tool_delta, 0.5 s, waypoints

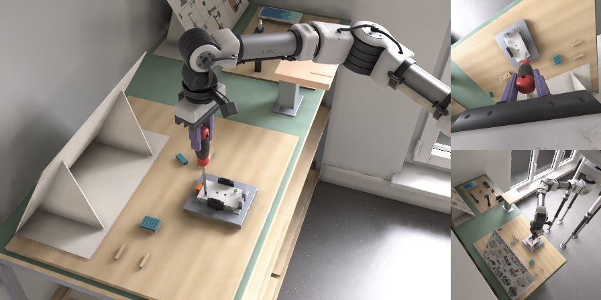R -54 773 829, -1 100 0, -57 -1 -82, 31. Base. Camera 1841, 0 70 72, 100 0 0

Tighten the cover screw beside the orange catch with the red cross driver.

R500497502500500559491 B500500500
